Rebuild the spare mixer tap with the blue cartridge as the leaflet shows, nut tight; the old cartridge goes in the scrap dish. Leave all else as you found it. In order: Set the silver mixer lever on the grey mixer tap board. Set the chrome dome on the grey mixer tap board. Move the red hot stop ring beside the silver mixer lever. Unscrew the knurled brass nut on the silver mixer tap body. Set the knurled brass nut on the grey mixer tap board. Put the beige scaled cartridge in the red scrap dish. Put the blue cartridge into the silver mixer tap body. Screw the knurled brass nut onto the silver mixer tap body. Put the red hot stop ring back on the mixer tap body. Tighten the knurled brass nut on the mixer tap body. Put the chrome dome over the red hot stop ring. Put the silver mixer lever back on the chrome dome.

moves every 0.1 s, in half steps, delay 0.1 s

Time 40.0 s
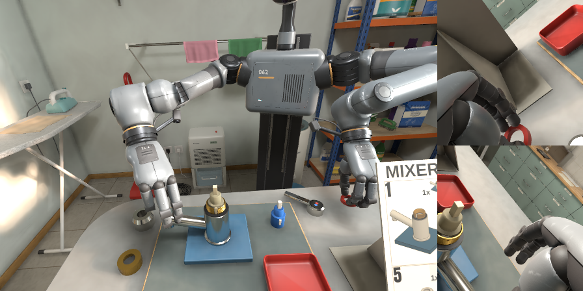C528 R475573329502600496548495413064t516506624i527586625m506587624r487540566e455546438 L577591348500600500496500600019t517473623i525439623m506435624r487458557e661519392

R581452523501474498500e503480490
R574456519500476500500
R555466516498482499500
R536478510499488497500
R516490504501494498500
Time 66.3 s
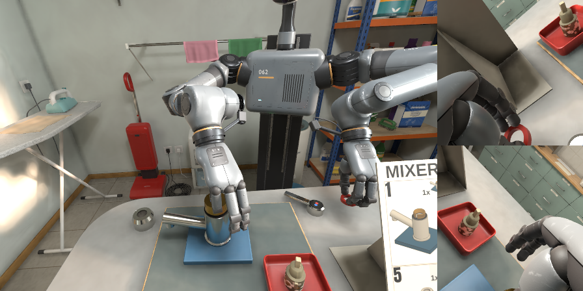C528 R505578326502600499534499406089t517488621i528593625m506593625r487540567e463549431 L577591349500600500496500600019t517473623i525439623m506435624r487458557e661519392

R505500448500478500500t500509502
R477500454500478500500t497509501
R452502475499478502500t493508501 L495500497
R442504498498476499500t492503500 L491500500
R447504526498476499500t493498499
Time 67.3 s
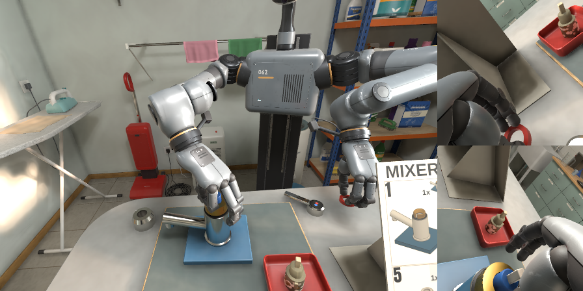C528 R496578333501600499582499443082t515495623i528593625m506593625r487540567e461548432 L577591349500600500496500600019t517473623i525439623m506435624r487458557e661519392

R503500495503418499500t503504501 L505502496
R504500493503432499500t501505501 L505504496
R501498498502442501500 L502500501
R500496504500456500500t500502500
R497496505500478500500
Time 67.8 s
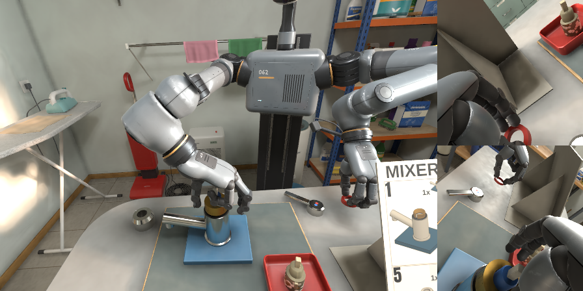C528 R497578332502600501600498494077t517500624i528593625m506593625r487540567e480536417 L578591348500600500496500600019t517473623i525439623m506435624r487458557e661519392

L497500501
L496500500
R497502501
hold
hold
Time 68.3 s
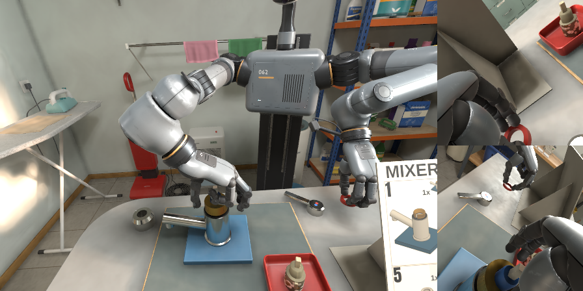C528 R496578333502600501600498496076t517500624i528593625m506593625r487540567e482535416 L577591348500600500496500600019t517473623i525439623m506435624r487458557e661519392

R497502505497498501500t500505500i500496500m500495500
R494504511t500511500i499491500m500489500
R495504509t500512500i499489500m500488500
Rt500511500i499490500m500488500
Rt500511500i499489500m500488500
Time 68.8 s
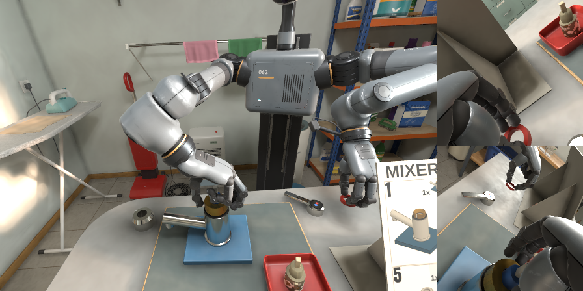C528 R495579334501600500600499497052t517512624i527582625m506580625r487540567e478538418 L577591348500600500496500600019t517473623i525439623m506435624r487458557e661519392

R501500498500504500500t500510500i499488500m500488500
R501500498498530499500t500497500i499494500m500495500
R502500501498556499500t500499499i500499499m500499499e423540552
R501500503500572500500t501506499i500498499m500499499r500500499
R501502503501584498500t501512499i500497499m500497499r500500497
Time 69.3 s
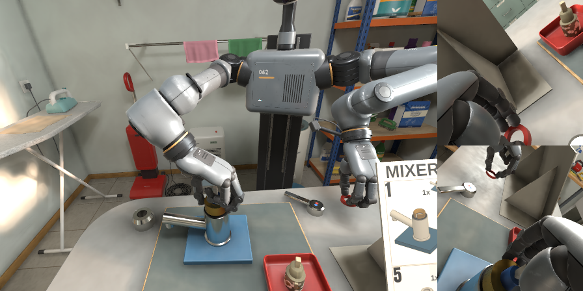C528 R496579334501600500592499462045t516512623i526574625m506574625r487540567e465544427 L577591348500600500496500600019t517473623i525439623m506435624r487458557e661519392

R501502503498592499500t501512499i500496499m500495498
R501500503498592499500r500500497
R501502503498592499500t502511499i500494499m500493498r500500497
R503502504500592500500r500500497
R503500504500592500500t503510499r500500497
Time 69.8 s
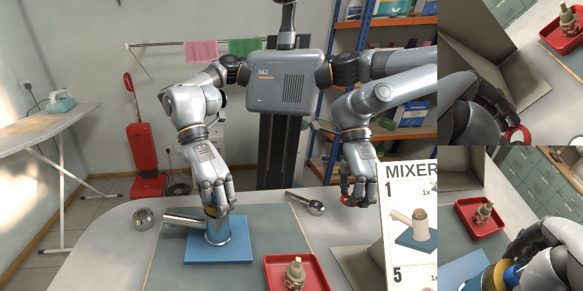C528 R495579334500600499530499404043t515515623i526574624m506575625r487540562e455550440 L577591348500600500496500600019t517473623i525439623m506435624r487458557e661519392

R504500502500594500500
R504500502500594500500m500491498r500500497
R505500503499592502500
R505500503499580502500
R504500505499544502500t504509499r500501499
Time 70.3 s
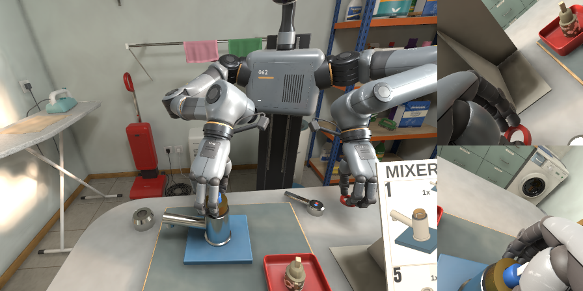C528 R495579334500600498448498414043t515516623i526575624m506576625r487540558e462553433 L577591348500600500496500600019t517473623i525439623m506435624r487458557e661519392

R504500505
L501498503
Rr500501499
R504498502502504501500t504515498i499489498m500487496r500502500
R503498499502512501500t504527494i499484497m500481494
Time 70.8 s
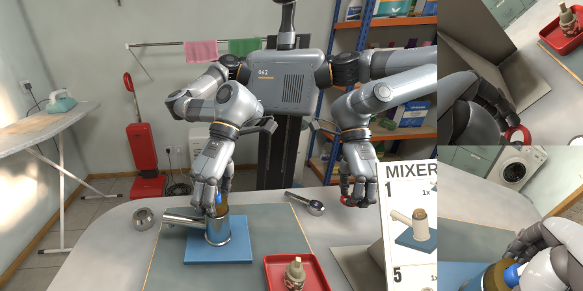C528 R495579333499600498442498419042t516516623i526574624m506575625r487542557e464553432 L577591348500600500496500600019t517473623i525439623m506435624r487458557e661519392

R503500499502524501500t505534490i498480495m500478492
R502498501502540501500t506535490e527492476
R502498501502548501500r500500499
R502498501500546500500
R501498503500536500500
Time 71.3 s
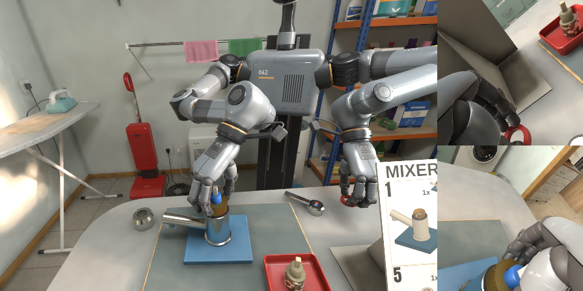C528 R495579333499600498417498444041t513517623i526573624m506575625r486543557e471552426 L577591348500600500496500600019t517473623i525439623m506435624r487458557e661519392

R501498503502520501500
Rt511535490
hold
hold
Rt507522496i499489498m500487496
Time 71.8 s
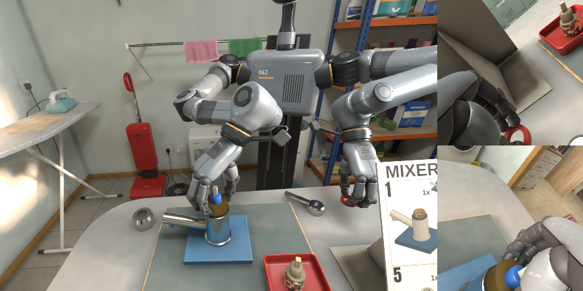C528 R495579333499600499415499447041t513516623i526573624m506575625r486543557e472552425 L577591348500600500496500600019t517473623i525439623m506435624r487458557e661519392

Rt501504500i500498500m500498500
Rt500499500i500501500m500501500
R501496503502502501500t500499500i500501500m500501500
R500482504t500498500i500501500m500501500
R498462504t500498500i500502500m500501500
R499444502t502494500i501506500m500506500r500499503
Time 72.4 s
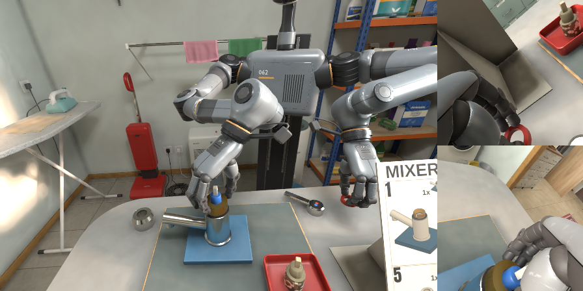C528 R495575333499600499415499448047t512514623i526577625m506578625r486543557e473551424 L577591348500600500496500600019t517473623i525439623m506435624r487458557e661519392

R499438502499498502500t503490500i501512500m500511499r500498506
R495454502499490502500t504487500i501516500m500515499r500498507 L500500500
R484474505500480500500t503485500i502516500m500516499r500499506 L496500500
R463498514501472498500t502486500i501511500m500514500r500500504e453502534 L480492496
R441514521501470498500i501507500m500508500e440510549 L458484494
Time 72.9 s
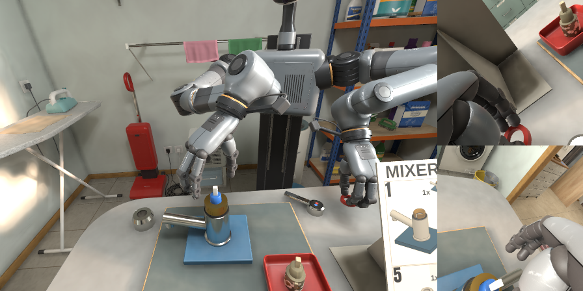C528 R490566336499600499425498434090t516493623i528599625m506600625r487540565e467547427 L575590348500600500496500600019t517473623i525439623m506435624r487458557e660520391

R423528525500472500500i500504500r500500502e435516563 L433476489
R414538529500474500500e435516572 L413468485
R414540529500472500500e442518575 L403464482
R417540528500468500500t500501500e449514575 L400464483
R419540529500468500500 L402464484
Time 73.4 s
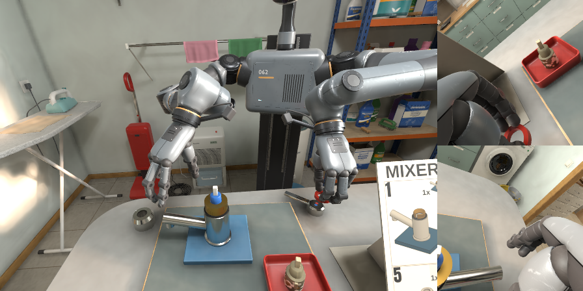C528 R467576343499600498446498416094t517492623i529602625m506602625r487540567e451552446 L550581344500600500496500600019t517473623i525439623m506435624r487458557e640522378

R421542528500470500500 L403462482
R420546527501472498500 L403462482
R422550527501470498500 L403462482498500499500
R433550523500468500500 L400462483
R448548517500470500500 L400462483
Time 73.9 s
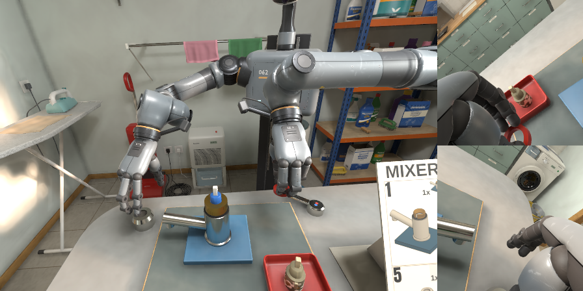C528 R448588350500600498471498404093t517492623i529602625m506602625r487540567e443553464 L525572339501600500496500600019t517473623i525439623m506435624r487458557e613521373

R467544512500474500500 L403462482
R486534506500478500500 L404464480
R495516502500486500500 L407466482
L415468484
R499500502 L436474488
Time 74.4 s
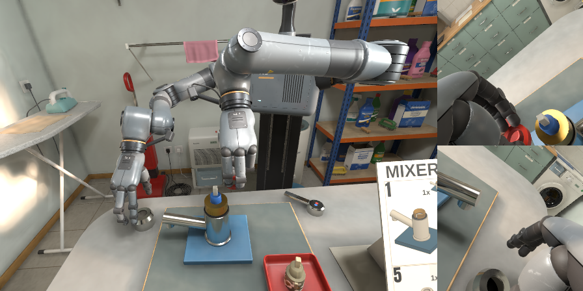C528 R443595351500600498487498401093t517492623i529602625m506602625r487540567e443554467 L499562335501600501496499600019t517473623i525439623m506435624r487458557e586517378

L456482493
L480492494499500502500
hold
hold
hold
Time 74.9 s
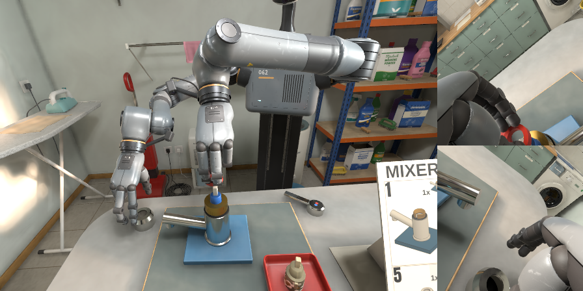C528 R443595352500600498487498401093t517492623i529602625m506602625r487540567e443554467 L493560334501600500496500600019t517473623i525439623m506435624r487458557e579516381

hold
hold
R502526501t500508501i500496500m500494500 L500510500
R503552499t500513501i499490500m500489500 L502522496
R503556499t500513500i499490499m500488500 L502528496
R501542498t500510499i499491499m500488500e504510502 L500528496
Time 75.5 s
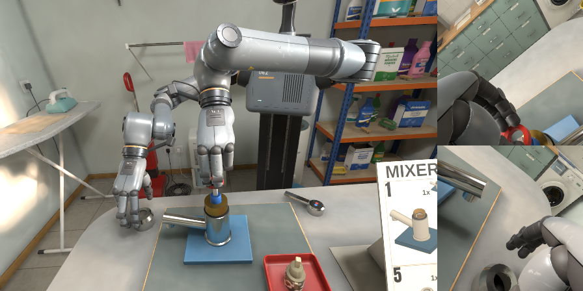C528 R443604351500600498487499401072t517504624i528592625m506592625r487540567e444557467 L493564334501600500496500600019t517473623i525439623m506435624r487458557e579518381

R499528502t500510500i499490500m500488500 L501526498
R499512502t500512500i499488500m500488500 L502524501
Rt500512500i499488500m500488500 L502520501
Rt500498500m500501500 L500516500
Rt500505499i500499499m500498499r500500499 L500516500
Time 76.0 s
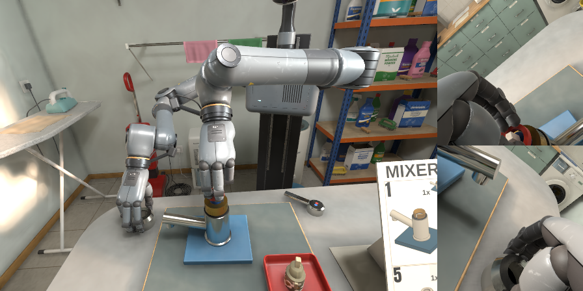C528 R443608352500600498487498401052t517512624i527580625m506580625r487540567e444558467 L493570333501600500496500600019t517473623i525439623m506435624r487458557e579521380

Rt501514498i500497499m500495498r500500497 L500514500
Rt502521497i500495499m500492498 L500508500
Rt501518498i499493500r500500497
Rt501519497i499490499m500489498r500500497
Rr500500497
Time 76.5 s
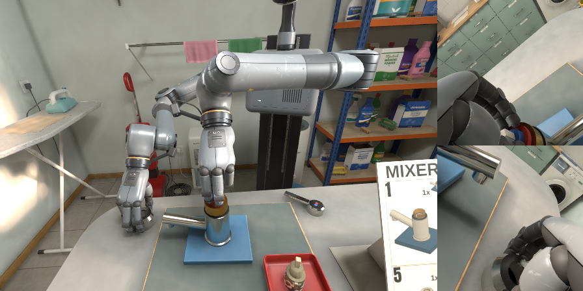C528 R443608352500600498487498401050t517514623i527581625m506580624r487540563e444558467 L493572333501600500496500600019t517473623i525439623m506435624r487458557e579522380

Rr500500497 Lr500499500
Lt501497499i500496501m500499499r500500502
R501500498r500500497 L503502499500498500500t500514501i502480502m500484501r500501505
Lt500526501i502474502m500475501r500503507
R501500498 L501498498t499527501i502474500m500475500r500502507
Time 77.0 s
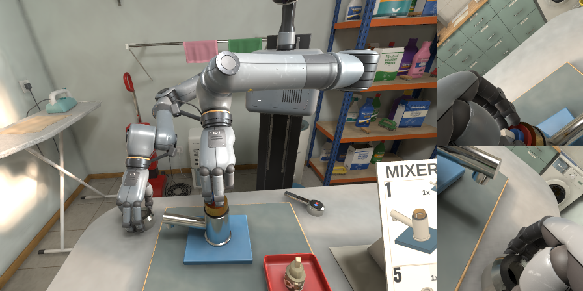C528 R443608352500600498487498401050t517514623i527580624m506580624r487540559e444558467 L494572333501600500495500600035t517479623i526427625m506426625r487459560e579522380

Rr500501499 L500480500t500516500r500501505
R499496502 L499462502
R501488503 L503458504500506500500
R502474501r500501499 L511464506500512500500i500499500
R505452498 L533486511500518500500
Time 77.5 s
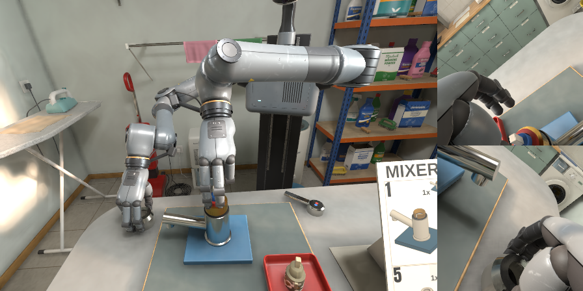C528 R443605352500600498487498401050t517514623i527580624m506580624r487542557e444557467 L494564334501600500499500600077t517500624i528407625m506406624r487460566e582518379

R511430497 L558508519500522500500
R528416490 L576528527500520500500
R549412485 L588538531500518500500
R563420479 L591542533502520501500
R572428475 L589544534502524501500
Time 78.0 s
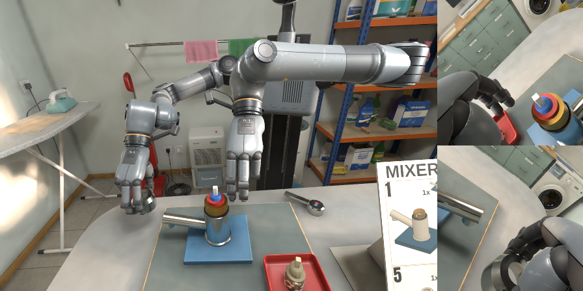C528 R453584348500600498487498401050t517514623i527580624m506580624r487542557e443551462 L515571341500600499519501598077t517500624i528407625m506406624r487460566e609520373

R577436475 L587544533500524500500
R579440474 L587544533500524500500
R584442475e521480448 L589544534503526499500
R585442473e525478445 L589546534503526499500
R585444473e529476441 L589544534500524500500
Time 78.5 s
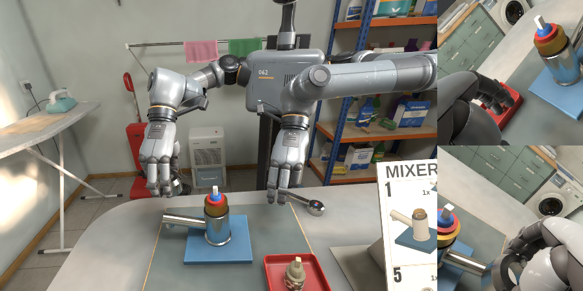C528 R473569342500600498487498401050t517514623i527580624m506580624r487542557e449546448 L537582349500600499540501592077t517500624i528407625m506406624r487460566e639523377

R583450472 L587544533500524500500
R577460475 L582540530500524500500
R565478480 L574536528502520501500
R543500487 L555528520502514501500
R520516492 L535518514500510500500
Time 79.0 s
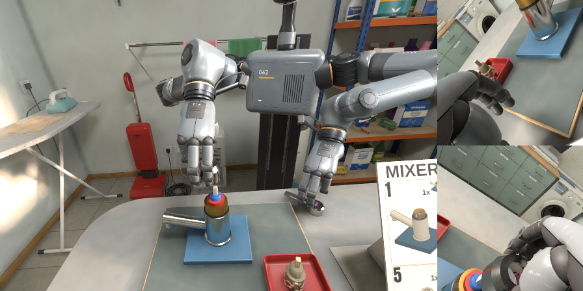C528 R494558335500600499487499401050t517514623i527580624m506580624r487542557e457543435 L559594357499600498558502581077t517500624i528407625m506406624r487460566e660522391

R505514496 L515510506
R498506499
hold
L500498500
R502498501
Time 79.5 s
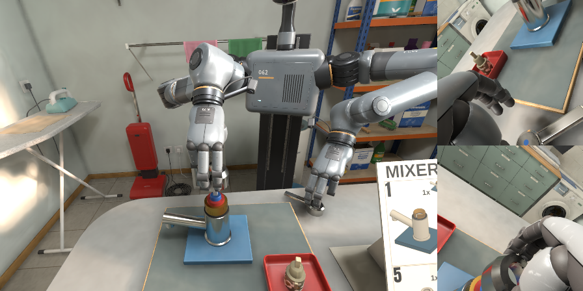C528 R495561334500600499487499401050t517514623i527580624m506580624r487542557e457544435 L562596358499600498561502579077t517500624i528407625m506406624r487460566e662521393

L502498501
R500506500 L504514502t500495500i499506500m500506500
R499518497 L505540503t500490500i499511500m500512500
R499530497 L504554502t500489500i499512500m500512500
R497534496 L502550501t500490500i499512500m500512500
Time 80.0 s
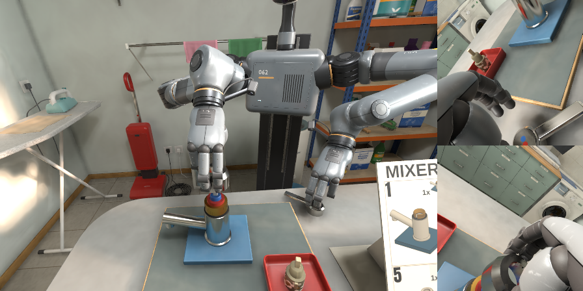C528 R495565334500600499487499401050t517514623i527580624m506580624r487542557e457545435 L563603358499600498561502579059t517492624i527417625m506416624r487460566e662524392

R499536497 L502536501t500490500i499512500m500512500
R500538500 L502520501t500491500i499512500m500512500
R498536504 L499508502t500491500i499511500m500512500
R499530502 Lt500501500i500501500m500499500
R500528500 L500502500t501493499i500502499m500500499r500499499
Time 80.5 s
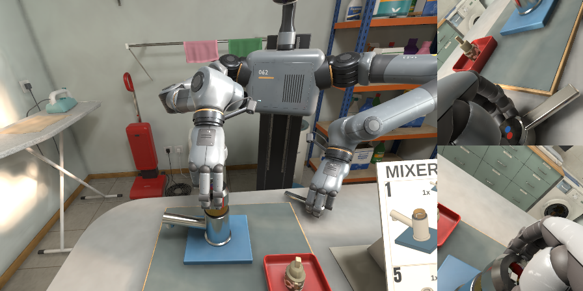C528 R495573333500600498487498401050t517514623i527580624m506580624r487542557e457550437 L563608358499600498561502579039t517485624i526429625m506430625r487460566e661527391

R500530500 Lt501485497i500505498m500503498r500500497
R500530500 Lt502481497i499508498m500507498
R499530502 Li499509498r500500497
R499530502t504519498r500501500 Lt502481497i499512498m500510498r500500497
Lm500510497r500500497
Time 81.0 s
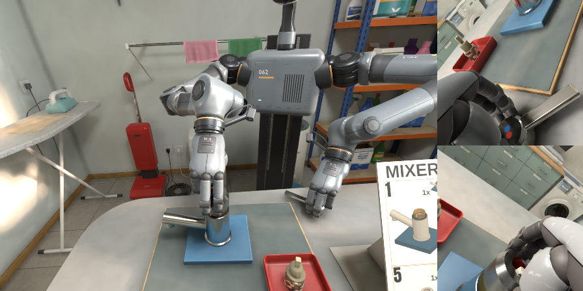C528 R495579334500600499487499401051t516513623i527580624m506580624r487542557e457552438 L563608359499600498561502579038t517482624i526428625m506428624r487460563e661527391

Lt502481496r500500497
Lr500500497
hold
R501502498 Lr500499498
Rt501516499i500494500m500493499
Rt500505500i500498500m500498500
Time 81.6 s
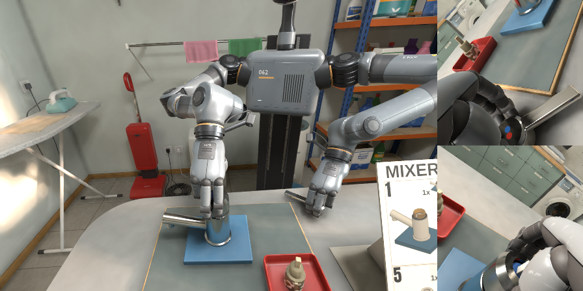C528 R495579334500600498487498401051t517512624i527579624m506579624r486543557e457552438 L563608359499600498561502579038t517483624i526429625m506429624r487459558e661527391

R501502498500498500500t500499500i500501500m500501500 Lm500509498r500499499
R501502498t500499500i500501500m500501500
R501498498t500499500i500502500m500502500 L500498500
R500480500t500498500i500503500m500502500 L500488500
R498456499t500495500i501506500m500506500r500499501 L498476499
R499438502t500490500i501510500m500511500r500499505e497464489 L492462498500494500500
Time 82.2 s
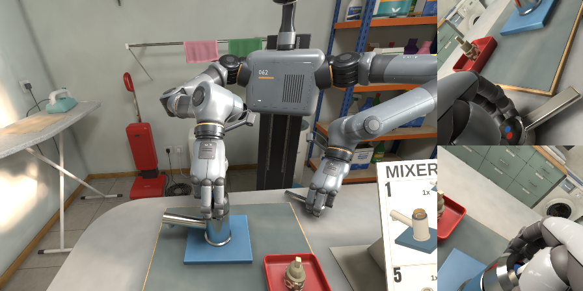C528 R495575333500600498488498401059t517508624i527584624m506583625r486543557e457551437 L563605358499600498561502579038t517483624i526429625m506429625r487458557e661526391

R498434504t500487500i501514500m500515500 L480452494500488500500
R486446509t500487500i501512501m500516500r500499505 L456444485500484500500
R468464517503500499500r500499505 L434440476501482498500
R440478532i500505500r500499504 L418438470501482498500
R417484544r500499503 L412438469500484500500
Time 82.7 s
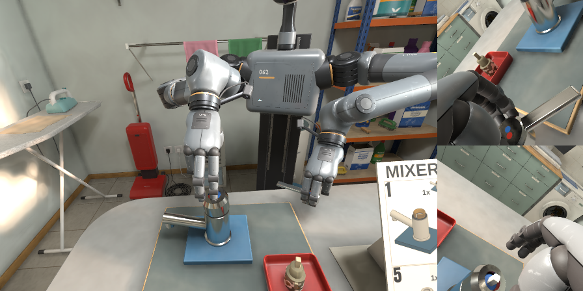C528 R488562337500600499488499401093t516492623i528600625m506602625r487541565e453544440 L550590353499600499548501588038t517483624i526429625m506429625r487458557e650525383

R406488552500502500500 L410440473500482500500
R405490556 L413438472497480501500
R406492554 L414440470497480501500
R406494552 L413440467500480500500
R410494549e473484567 L413440467500480500500
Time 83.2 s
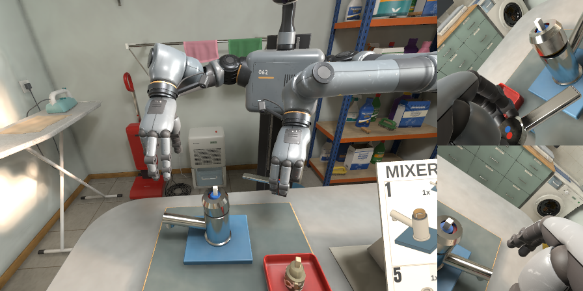C528 R464560351500600499487499401094t516492623i529602625m506602625r487540566e442543460 L528575346500600499533501594038t517483624i526429625m506429625r487458557e623522373

R418494547502500501500e479480561 L414442470497480501500
R437494537 L412442469497480501500
R458496523 L412444469499482502500
R481498510 L418458470499482502500
L431476472497480501500
